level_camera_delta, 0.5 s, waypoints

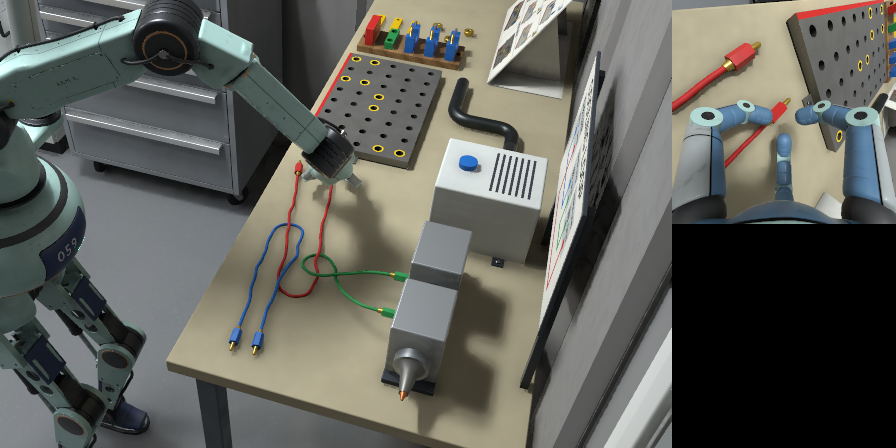R 39 1018 1242, 7 71 70, 90 -34 26, 29, tips 0 -23 133, 19 11 133, -20 12 133. Base. Camera 1053, 3 69 72, 100 -4 0

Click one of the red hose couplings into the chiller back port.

R502522514500499500490t500506500i496498500m504498500 B500500500
